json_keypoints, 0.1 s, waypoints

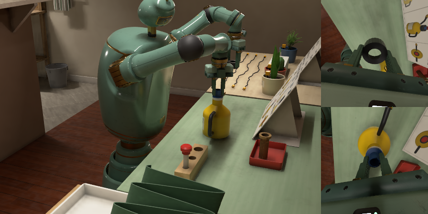R 415 3 195, 1 1 -100, 86 50 1, 25. L 410 276 254, 0 2 -100, 84 -55 -1, 54. Base. Camera 800 -1543 743, -36 86 -36, 92 39 -1
{"right": {"points": [413.8, 1.9, 314.8, 395.1, -8.5, 194.6, 434.2, 14.2, 195.1]}, "left": {"points": [410.5, 273.9, 373.8, 441.3, 255.4, 253.4, 379.1, 296.2, 254.2]}, "base": [0.0, 0.0, 0.000]}

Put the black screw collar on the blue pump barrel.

{"right": {"points": [414.4, 1.8, 315.1, 387.0, -13.2, 194.8, 442.7, 18.8, 195.3]}, "left": {"points": [410.5, 273.4, 373.9, 436.7, 258.1, 253.6, 383.8, 292.7, 254.3]}, "base": [-0.2, 0.1, 0.000]}
